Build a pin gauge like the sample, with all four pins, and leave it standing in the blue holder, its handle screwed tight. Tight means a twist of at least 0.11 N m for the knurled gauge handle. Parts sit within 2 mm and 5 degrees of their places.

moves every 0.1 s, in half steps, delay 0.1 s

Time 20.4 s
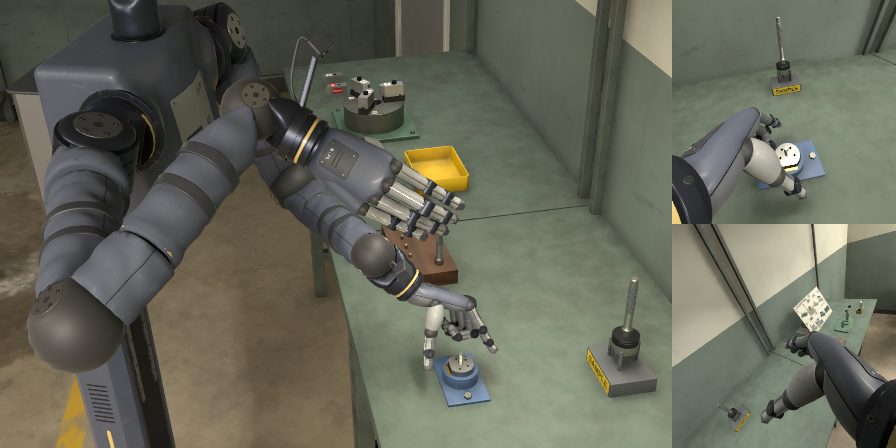C531 R521624478572560535546497411096t515488623i521606624m504606625r487607622l472604602e429631428 L541736535518586452404505473069t515511623i515397625m507456574r490460566l478461559e470702623

L453488538509490506500t500490495i500510496
L442486562511486507500t500491490i500509489e466508537
L439488580513486506500t501489484i501511483e463506551
L445492590513486506500t501490487i501510487e462502561
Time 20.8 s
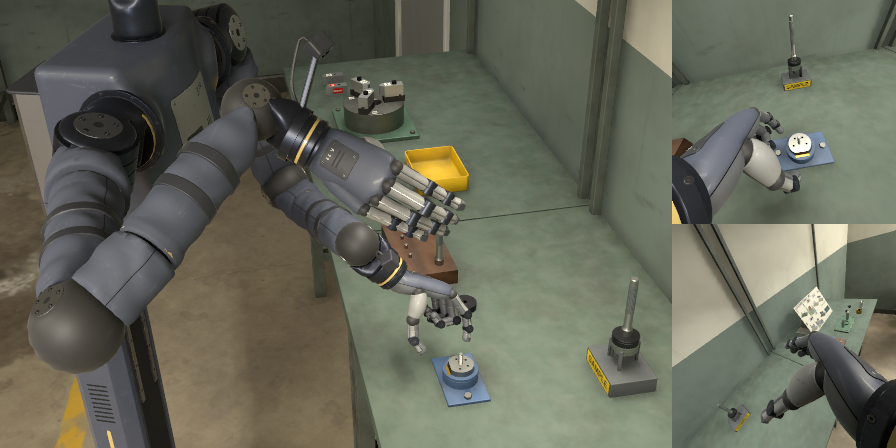C531 R521624478572560535546497411096t515488623i521606624m504606625r487607622l472604602e429631428 L533733542518589457406503467041t515492620i515415621m507456574r490460566l478461559e465703627

L454496597511486507500t501489492i502510493
L460496600511486507500t501490497i502510498
L464498602512486509500t501488499i501512499
L469500603514486508500t501492500i501505500e472482569
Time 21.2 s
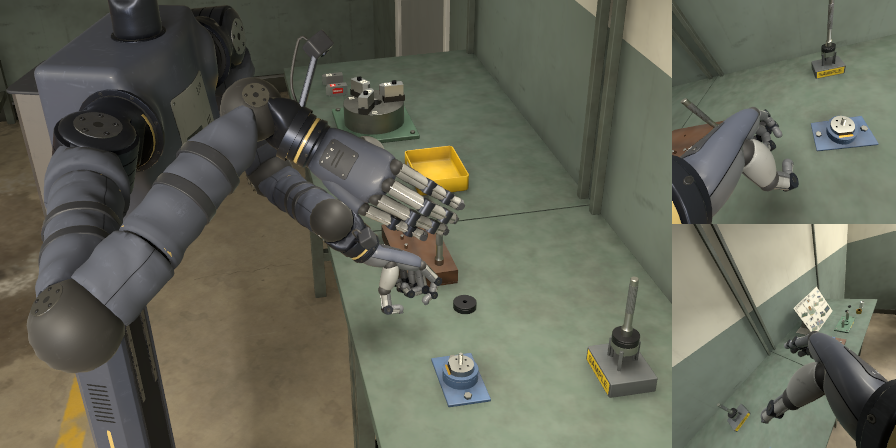C531 R521624479572560535546497411096t515488623i521606624m504606625r487607622l472604602e429631428 L523732563518593467410502458020t517478607i517429608m507456574r490460566l478461559e457703641

L472502604513486506500i500505500e476476571
L478504605511486507500t500496500i500503500e476472571
L480504606511486507500t499505499i500503499e475468570
L485504605513486506500t500502500i500502500e478464567
